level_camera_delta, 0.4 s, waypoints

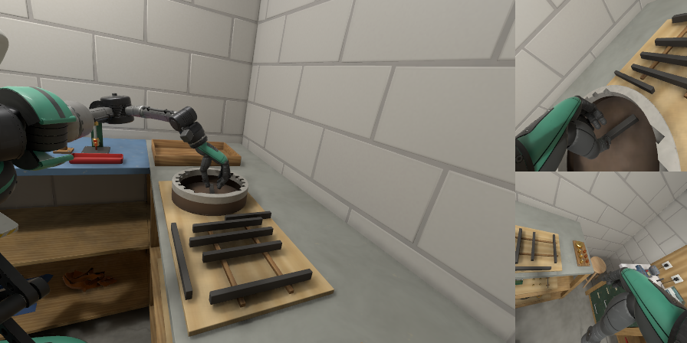R -275 46 216, 0 100 0, 95 0 -30, 96, tips 15 -12 123, 21 106 124, 4 106 125, -13 107 122, -28 104 102. L -95 321 736, 0 100 0, -98 0 -18, 20, tips 15 -29 124, 21 -65 125, 4 -64 125, -12 -65 121, -28 -67 109. Camera 1239, 5 33 94, 99 -15 0

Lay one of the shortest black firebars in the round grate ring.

R500500500500500500500 L500533500500499500499t500500500i500500501m500500500r500501500l500500500
